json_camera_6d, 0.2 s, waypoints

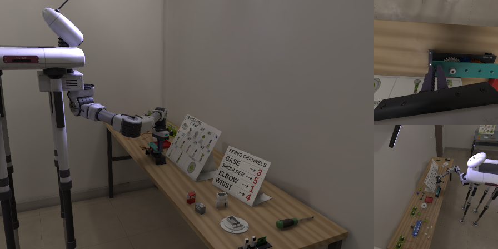R -160 149 1897, -3 96 27, -67 -22 71, 8. Base. Camera 741, 3 -96 -27
{"arm": {"position": [-0.160, 0.149, 1.897], "rotation": [-0.742, 0.153, -0.653, -0.669, -0.220, 0.709], "gripper": 0.008}, "base": [0.000, 0.000, 0.000]}

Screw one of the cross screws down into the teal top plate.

{"arm": {"position": [-0.159, 0.149, 1.895], "rotation": [-0.972, 0.030, -0.235, -0.234, -0.265, 0.935], "gripper": 0.000}, "base": [0.000, 0.000, 0.000]}
